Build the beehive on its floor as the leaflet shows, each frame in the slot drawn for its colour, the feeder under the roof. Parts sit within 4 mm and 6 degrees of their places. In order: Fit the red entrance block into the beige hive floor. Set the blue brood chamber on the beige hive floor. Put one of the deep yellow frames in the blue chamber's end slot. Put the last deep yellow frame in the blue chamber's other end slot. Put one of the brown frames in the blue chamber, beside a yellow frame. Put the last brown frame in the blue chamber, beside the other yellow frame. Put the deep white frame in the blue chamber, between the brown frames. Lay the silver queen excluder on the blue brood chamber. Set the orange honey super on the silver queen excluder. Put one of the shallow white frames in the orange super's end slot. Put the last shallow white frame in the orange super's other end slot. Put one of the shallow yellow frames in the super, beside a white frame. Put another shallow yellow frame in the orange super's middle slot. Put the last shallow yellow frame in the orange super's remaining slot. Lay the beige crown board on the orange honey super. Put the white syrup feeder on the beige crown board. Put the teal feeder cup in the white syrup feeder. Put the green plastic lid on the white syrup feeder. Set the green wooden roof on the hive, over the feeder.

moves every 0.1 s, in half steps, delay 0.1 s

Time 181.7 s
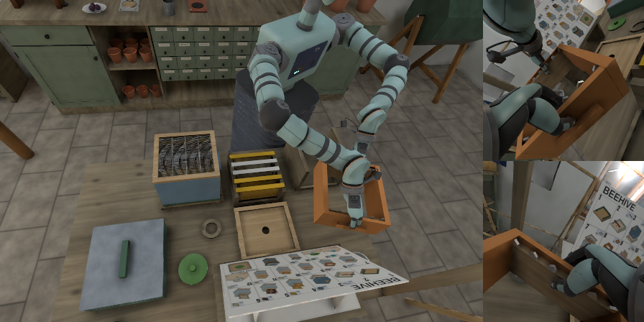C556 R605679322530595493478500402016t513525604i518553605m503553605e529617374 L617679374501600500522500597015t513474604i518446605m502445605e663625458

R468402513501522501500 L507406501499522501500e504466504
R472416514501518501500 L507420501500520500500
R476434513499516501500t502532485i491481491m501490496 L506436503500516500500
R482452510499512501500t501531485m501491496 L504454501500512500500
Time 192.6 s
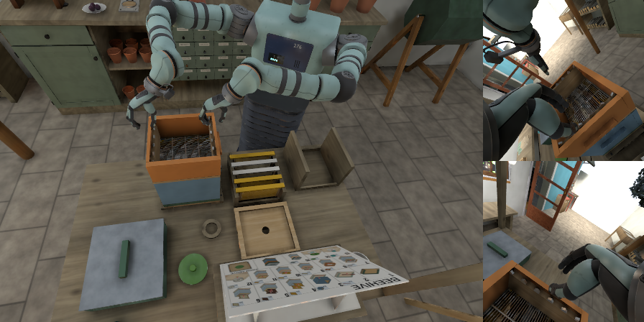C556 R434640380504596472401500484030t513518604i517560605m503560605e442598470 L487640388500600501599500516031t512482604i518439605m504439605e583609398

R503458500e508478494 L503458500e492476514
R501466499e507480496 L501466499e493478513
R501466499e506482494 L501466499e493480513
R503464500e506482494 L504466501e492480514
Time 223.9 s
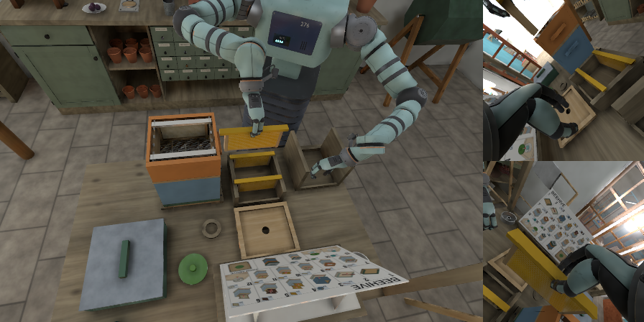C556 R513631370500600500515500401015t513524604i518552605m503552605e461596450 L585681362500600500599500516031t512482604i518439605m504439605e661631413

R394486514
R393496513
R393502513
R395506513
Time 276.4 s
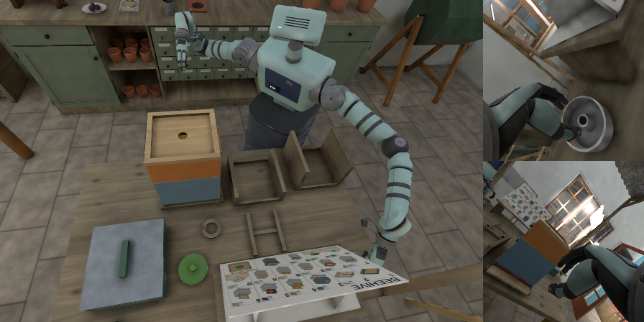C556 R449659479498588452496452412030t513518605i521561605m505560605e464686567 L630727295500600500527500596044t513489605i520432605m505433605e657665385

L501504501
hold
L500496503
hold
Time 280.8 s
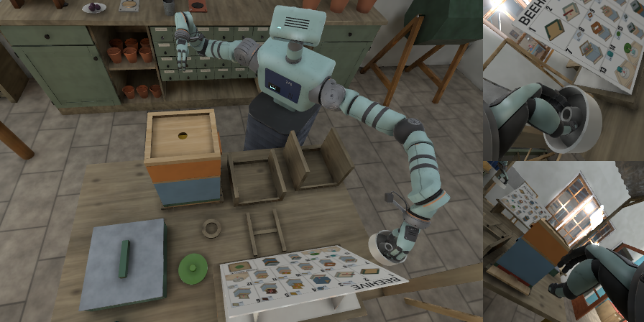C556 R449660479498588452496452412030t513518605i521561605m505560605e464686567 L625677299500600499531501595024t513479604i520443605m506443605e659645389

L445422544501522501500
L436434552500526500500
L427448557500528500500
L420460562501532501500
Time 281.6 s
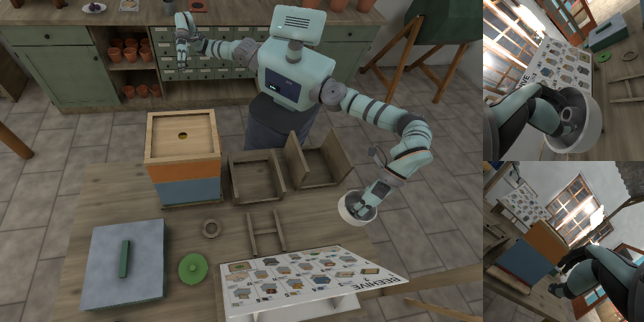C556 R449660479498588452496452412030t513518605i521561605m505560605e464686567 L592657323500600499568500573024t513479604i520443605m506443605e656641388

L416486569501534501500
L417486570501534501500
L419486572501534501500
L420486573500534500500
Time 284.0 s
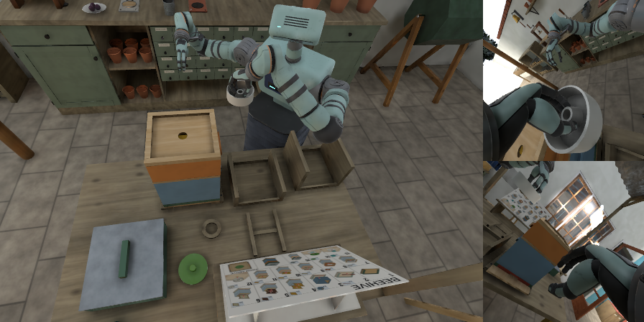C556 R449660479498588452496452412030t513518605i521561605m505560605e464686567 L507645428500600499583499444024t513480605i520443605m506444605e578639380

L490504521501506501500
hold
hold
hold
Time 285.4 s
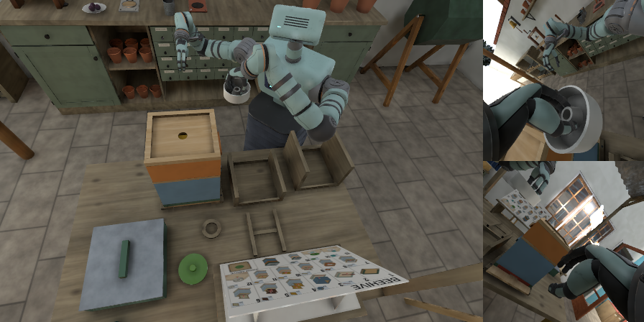C556 R449659479498588452496452412030t513518605i521561605m505560605e463686567 L506645430500600500582500442024t513480605i520443605m506444605e576639382

B503483518
B504476525
B506470532
B508464538
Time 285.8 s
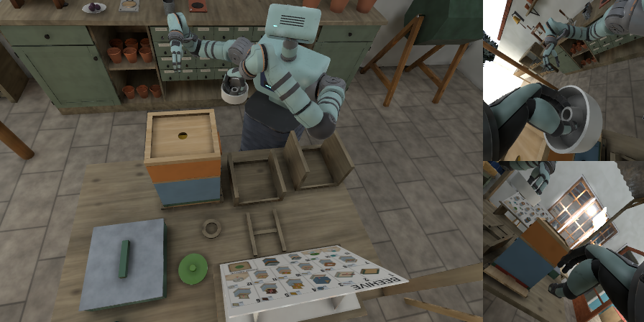C556 R442660474501588452502452412030t513518605i521561605m505560605e450686563 L502646429500600500586500448024t513480605i520443605m506444605e576639386

B509458544
B510452550
B512447556
B513443560
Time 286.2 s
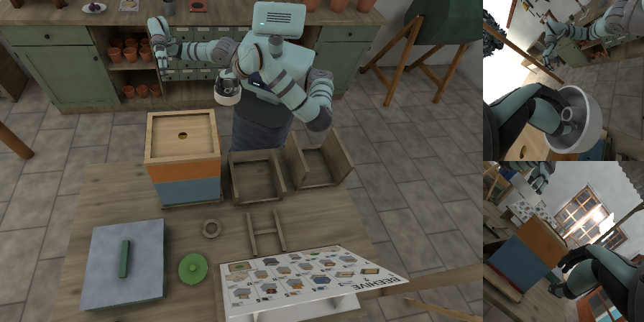C556 R429659461509588453516452414030t513518605i521561605m505560605e423686550 L495645427500600500593500462024t513480605i520443605m506444605e574639395

B514440564
B515437567
B515434570
B516432572
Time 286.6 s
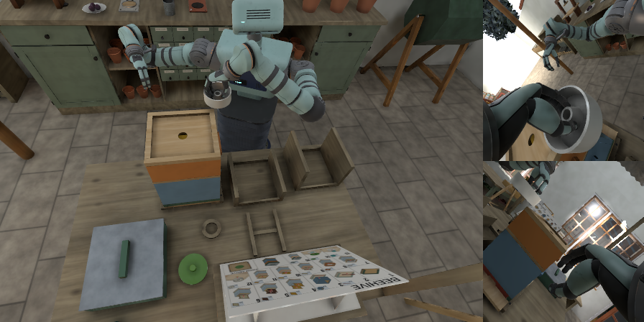C556 R416660444517588455531452418030t513518605i521561605m505560605e398686534 L487646422500600500598500479024t513480605i520443605m506444605e571640403

B517431573
B517430573
R503498500 B516431572
B516433571
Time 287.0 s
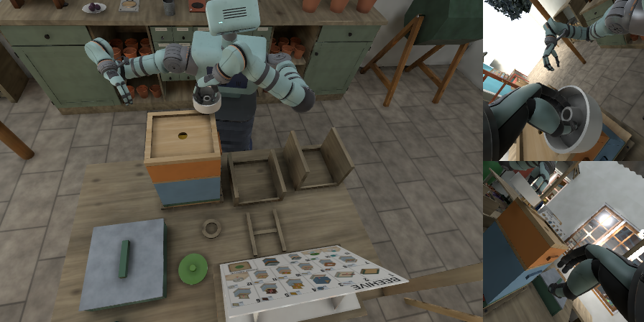C556 R402660417528588461550452428030t513518605i521561605m505560605e360686495 L477646413500600500600500504024t513480605i520443605m506444605e563640417

B516434570
B515437567
B514440564
B513444560
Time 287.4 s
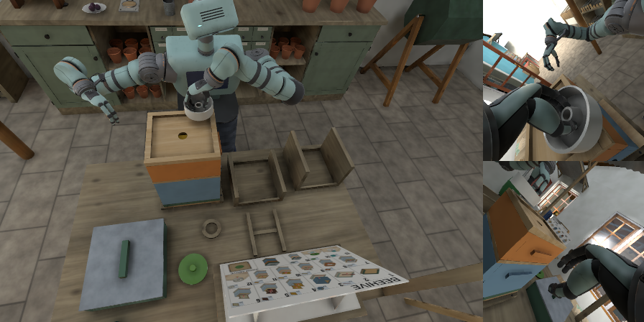C556 R398660395535588467563452439030t513518605i521561605m505560605e344686469 L472646405500600500597500522024t513480605i520443605m506444605e557640424

B511448555
B510453549
B509458544
Lt500486496m499507498 B508464538
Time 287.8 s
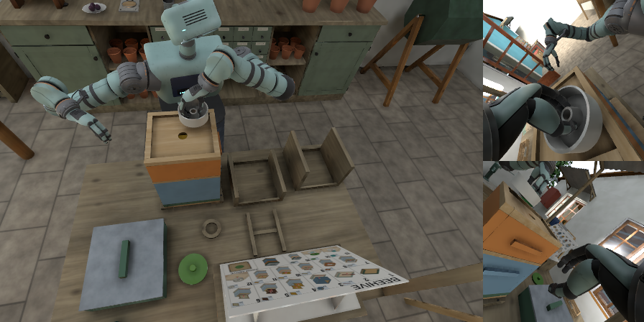C556 R397660374540588473573452451030t513518605i521561605m505560605e330686432 L469646397500600500592500540024t513480605i520443605m506444605e547639432

B506471531
B504477524
B503484517
B502491510
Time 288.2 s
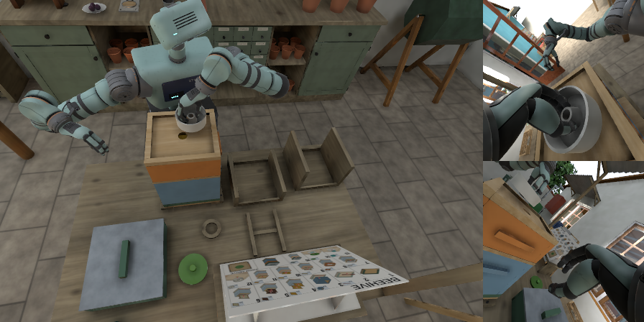C556 R398660364542588477576452457030t513518605i521561605m505560605e326686417 L467646393500600500588500547023t512479604i520443605m505443605e543639434

hold
B500499500
B500499501
B500498503
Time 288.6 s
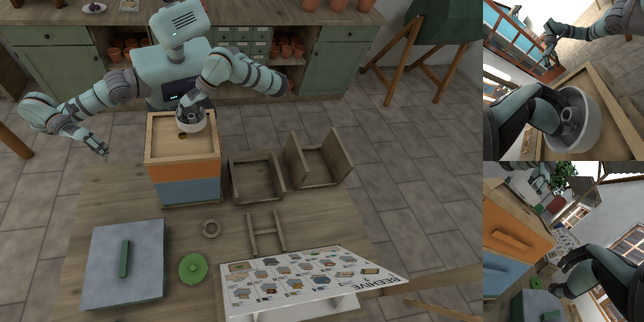C556 R399660364542588477577452457030t513518605i521561605m505560605e326686416 L468646393500600500588500547023t512479604i520443605m505443605e543639434

B501497503
B501496504
B501495505
B501494506
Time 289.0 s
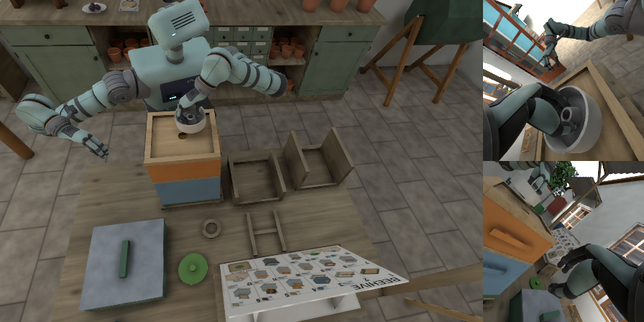C556 R399660362542588477577452458030t513518605i521561605m505560605e326686413 L467646392500600500587500548023t512479604i520443605m505443605e542639434

B501493507
B501493508
B501492508
B502491509
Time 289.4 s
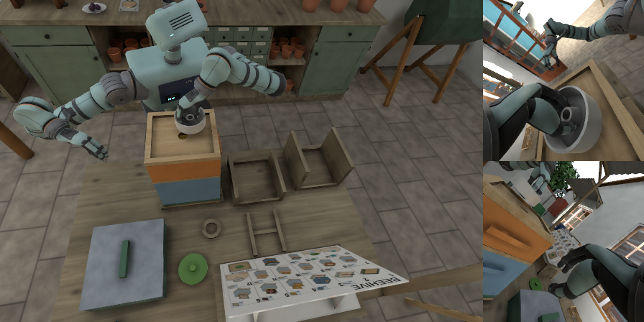C556 R399660359543588478578452460030t513518605i521561605m505560605e325686410 L467646391500600500586500550023t512479604i520443605m505443605e541639435

B502491510
B502491510
B502490510
B502490510
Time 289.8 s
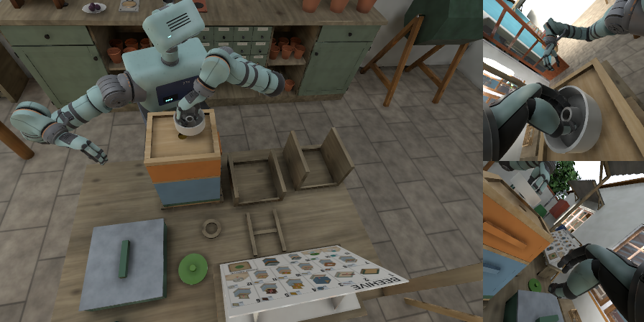C556 R400660355544588480579452463030t513518605i521561605m505560605e324686403 L467646389500600500585500553023t512479604i520443605m505443605e539639435

B501490510
B501490511
B502490511
B502489511
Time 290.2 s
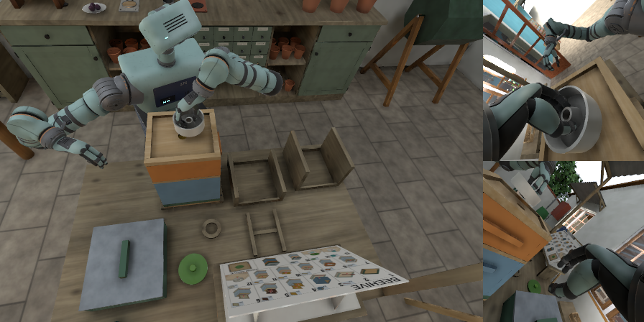C556 R401660352544588481580452465030t513518605i521561605m505560605e324686397 L466645388500600500583500556023t512479604i520443605m505443605e537639436

B502489511
B502490511
B502491510
B502491510
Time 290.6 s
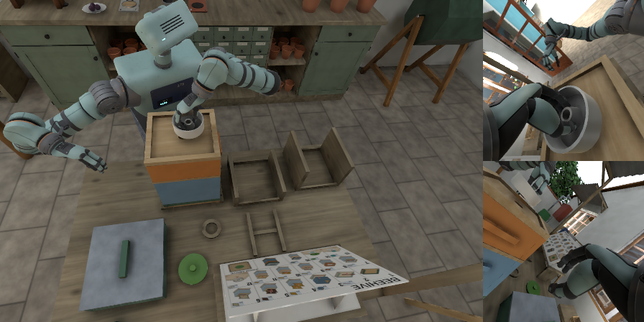C556 R402660348545588483581452468030t513518605i521561605m505560605e323686392 L466646386500600500581500558023t512479604i520443605m505443605e536639437

B502491509
Lt502487497i499508498m500508497 B501491509
B501492509
B501492508
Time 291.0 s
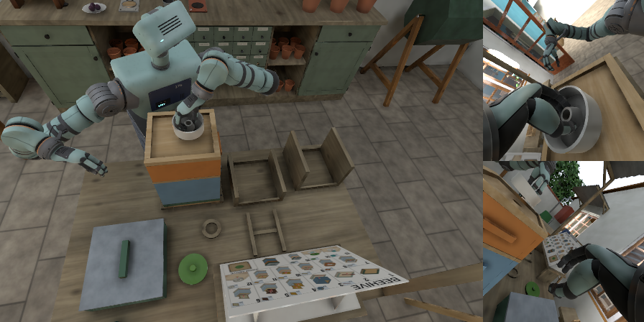C556 R403660345545588484582452470030t513518605i521561605m505560605e323686385 L466646385500600500579500561023t513480604i520443605m505444605e534639437

B501493507
B501494506
B501495505
B501496504
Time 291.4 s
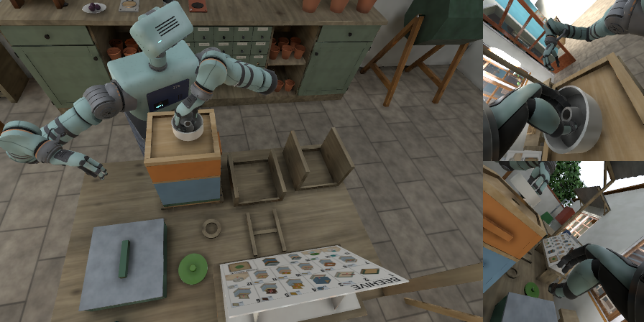C556 R404660342546588485583452472030t513518605i521561605m505560605e323686381 L466646384500600500578500562023t513480604i520443605m505444605e532639438

B501497504
B501497503
hold
hold
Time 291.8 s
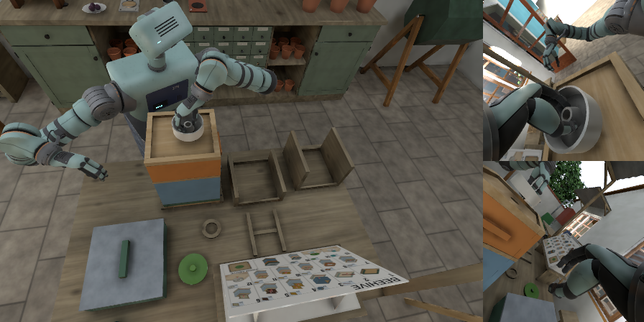C556 R404660341546588485583452472030t513518605i521561605m505560605e323686379 L466646383500600500578500563023t513480604i520443605m505444605e532639438

hold
hold
hold
hold
hold
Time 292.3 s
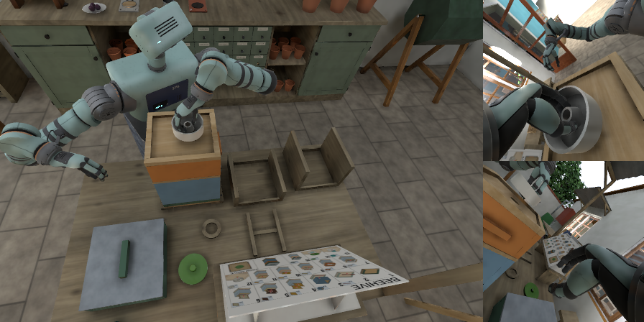C556 R404660341546588485583452472030t513518605i521561605m505560605e323686379 L466646383500600500578500563023t513480604i520443605m505444605e532639437

hold
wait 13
L487508504496500499500
L475518506491500497500
L472518506491500497500
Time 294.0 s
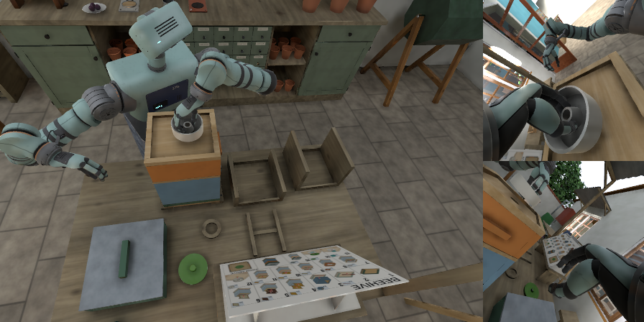C556 R404660341546588485583452472030t513518605i521561605m505560605e323686379 L465647383500600499578500563023t513480604i520443605m505444605e532640437

L477514506
L489506506497500500500
L497500503
hold
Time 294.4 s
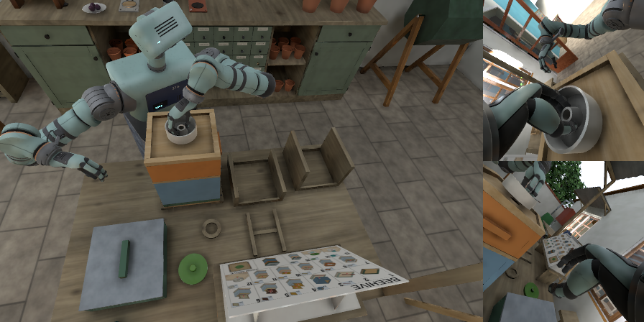C556 R404660341546588485583452472030t513518605i521561605m505560605e323686379 L460650384502600494578502563023t513480604i520443605m505444605e531642436

hold
hold
L501502504
L501506504500500497500
L500508503
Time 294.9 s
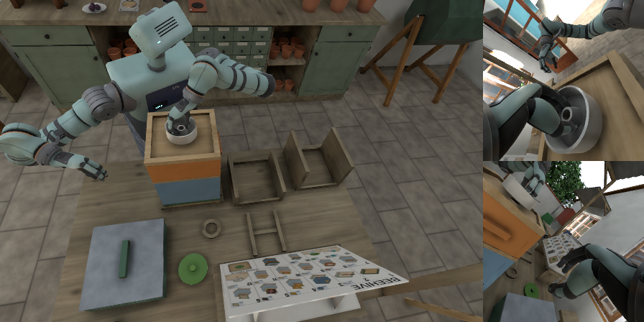C556 R404660341546588485583452472030t513518605i521561605m505560605e323686379 L460651383502600494578502563023t513480604i520443605m505444605e531642436

L500508503
L500508503
L501508504
hold
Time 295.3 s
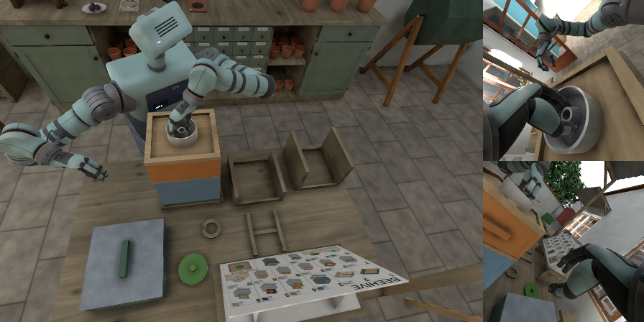C556 R404660341546588485583452472030t513518605i521561605m505560605e323686379 L460654383503600494578501563023t513480604i520443605m505444605e532644436

hold
L500500503
hold
Lt500489497i499506498m500506498
L500498503t500496499i500502499m500502499
Lt500501500i500499500m500499500
L500496503t500501500m500498500
L500494503t500501500i500498500m500498500
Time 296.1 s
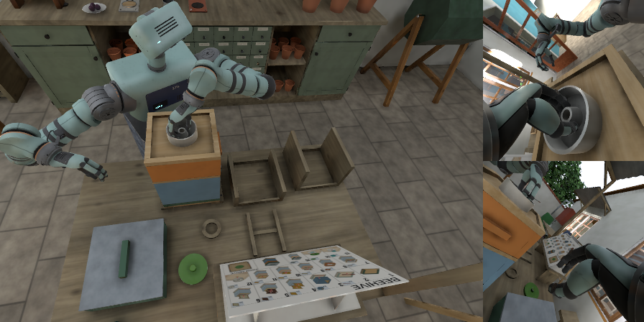C556 R404660341546588485583452472030t513518605i521561605m505560605e323686379 L460654383503600495578501563027t513482605i520442605m505443605e532644436

L500494503t500502500i500497500m500497500
L501492504t500505500i500495500m500494500
L501482504t500504500
L500470503t500502500
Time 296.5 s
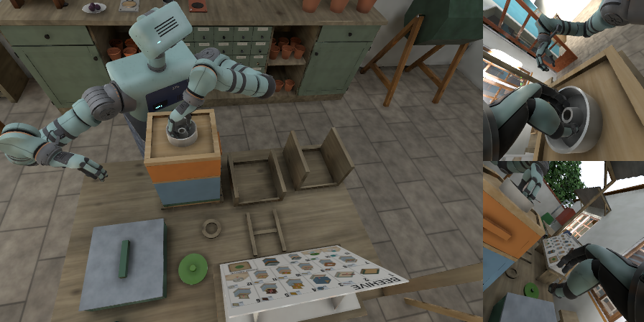C556 R404660341546588485583452472030t513518605i521561605m505560605e323686379 L461652383503600495578501563035t513485605i520438605m505438605e531642436

L503452506499500501500
L510436507497498506500i500499500
L527438515494498509500
L548452525493498510500
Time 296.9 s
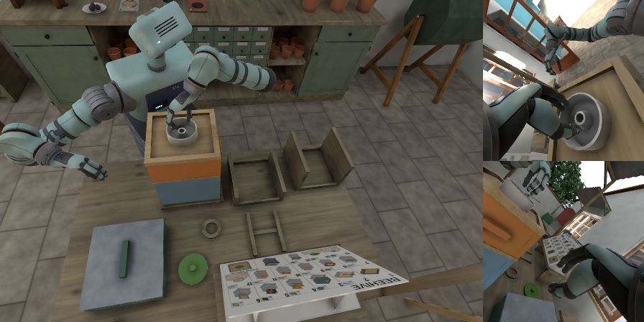C556 R404660341546588485583452472030t513518605i521561605m505560605e323686379 L463640385499600492577505564036t512486604i520437605m505436605e532636439

L570480532492496511500e547526546
L585504539492496511500e557552556
L591524541493496510500
L590538540494498509500
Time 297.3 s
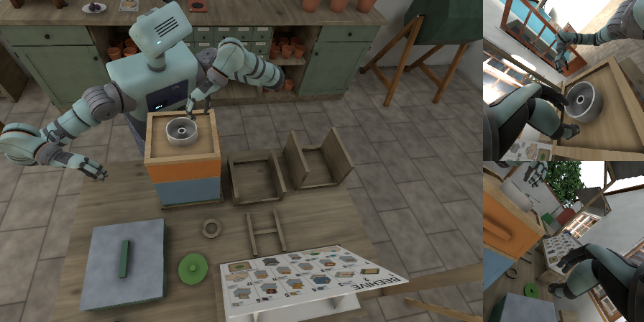C556 R404660341546588485583452472030t513518605i521561605m505560605e323686379 L478639391492599486575515565037t512486604i520436605m505436605e541642448

L585546539496498510500
L584550540496498507500
L584552540496498507500
L584554537496498507500e516570578
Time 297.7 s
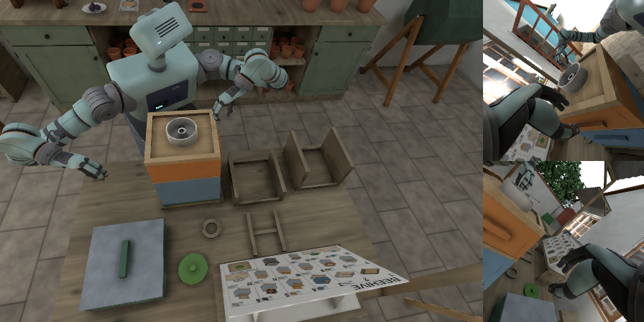C556 R404660341546588485583452473030t513518605i521561605m505560605e323686379 L499651400485597481572524565037t512486604i520436605m505436605e552661470

L584554537496498507500e508568572
L584556537496498507500
L580560536496498507500
L578562534496498507500
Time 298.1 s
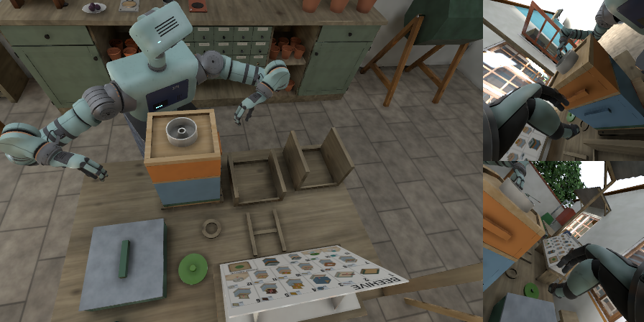C556 R404660341546588485583452473030t513518605i521561605m505560605e323686379 L517664408479595476569532565037t512486604i520436605m505436605e553675487

L574568533496498507500
L570574532496496507500
L564580529496496507500e475564540
L555586526496498507500
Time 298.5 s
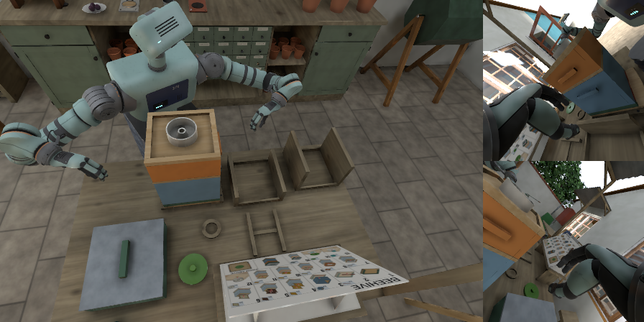C556 R404660342546588485583452473030t513518605i521561605m505560605e323686379 L532680414474592471565539565037t512486604i520436605m505436605e549688499

L546590522496498507500
L536592518496498507500
L524584512494498506500
L514572508496498504500
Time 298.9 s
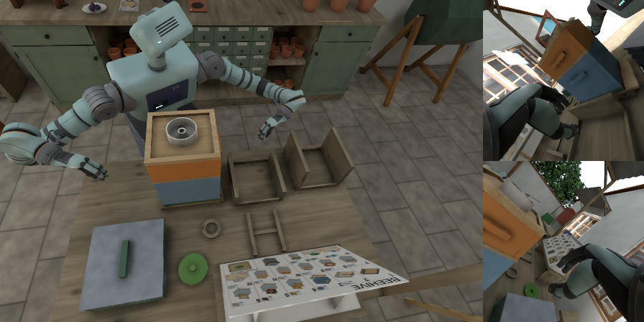C556 R404660341546588485583452473030t513518605i521561605m505560605e323686379 L540697418469589468562545564037t512486604i520436605m505436605e543698504

L506556506497498503500
L500540503499498501500
L499522501
L500506503500500500500e494510492
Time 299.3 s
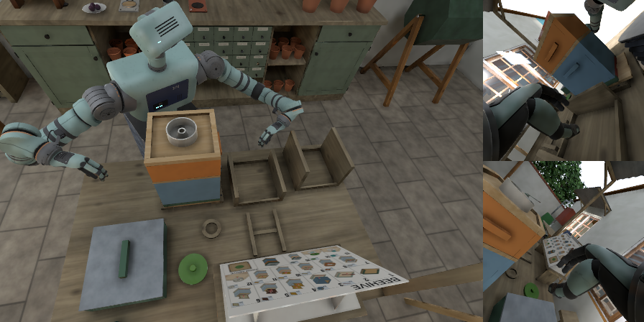C556 R404660341546588485583452472030t513518605i521561605m505560605e323686379 L541709418468588465560548564037t512486604i520436605m505436605e538706506

Le497506492
hold
hold
B497497509
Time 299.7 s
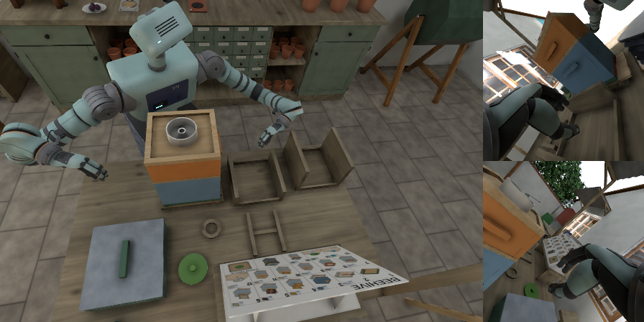C556 R404660341546588485583452472030t513518605i521561605m505560605e323686379 L541709418467588465560548564037t512486604i520436605m505436605e537707505

B490491524
B484485540
L492492503 B480480553
B477476561
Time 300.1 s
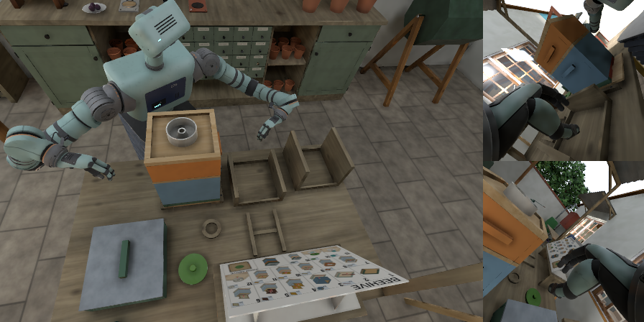C556 R411659343547588490586452482030t513518605i521561605m505560605e326686371 L538709434472588462552548570037t512486604i520436605m505436605e524707520

B476476562
B478478557
B482482547
B488489531
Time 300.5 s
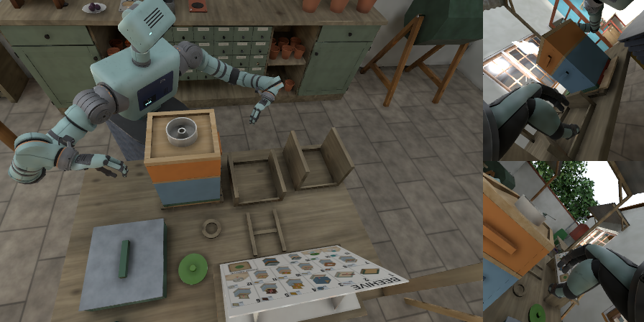C556 R420660345548588499588452497030t513518605i521561605m505560605e332686358 L530709457479588457540548578037t512486604i520436605m505436605e502707539

B495495513
hold
hold
hold
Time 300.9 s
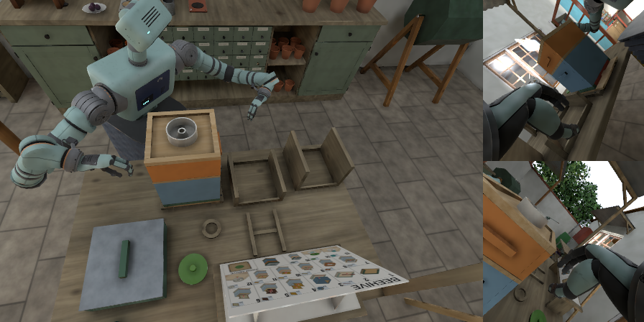C556 R422660345548588500588452499030t513518605i521561605m505560605e333686356 L529710460479588457538548579037t512486604i520436605m505436605e499707541

hold
hold
hold
hold
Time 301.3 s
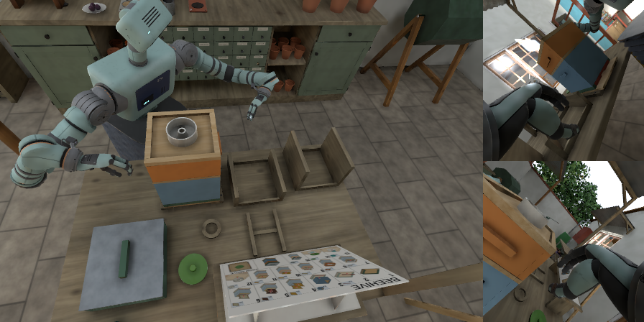C556 R421660345548588500588452499030t513518605i521561605m505560605e333686356 L529709460480588457538548579037t512486604i520436605m505436605e499707541

hold
R499508501e492498503 L499508501e506500508
R500526500501500501500e484504504 L499526501501500501500e513508518
R503540500e486520503 L500542500e516522518
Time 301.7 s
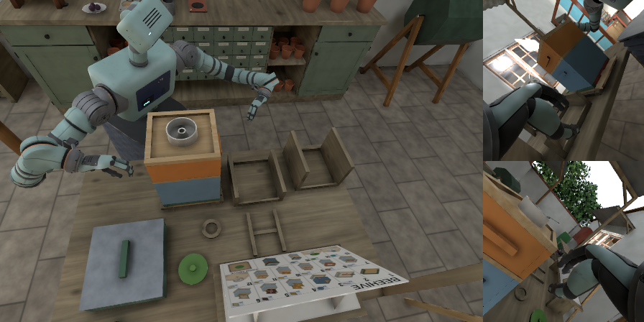C556 R421663345547588500588453499030t513518605i521561605m505560605e331687357 L529713460479588458538547580037t512486604i520436605m505436605e500708543

R504550499e490532504 L503552500e514532517
R501550499500500500500e493540504 L500552500e511536514
R499540501e500538500 L499540501e511536511
R497536503e501538499 L497536503e511536508
